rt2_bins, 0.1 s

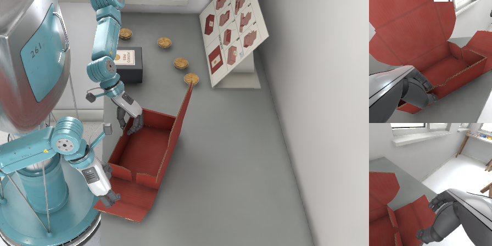R 369 -216 924, 20 46 -87, 47 -82 -33, 60, tips 16 9 124, 21 85 125, 4 84 125. L 341 33 827, 0 -27 -96, -100 3 -1, 0, tips 14 -40 124, 19 -51 124, 5 -53 123. Base. Camera 567 -756 1956, -4 61 -79, 97 20 11

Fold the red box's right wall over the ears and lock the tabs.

0 128 128 128 128 128 128 93 128 128 128 128 128 128 128 128 128 128 128 128 128 128 128 254 128 128 128 128 128 128 128 128 128 128 128 128
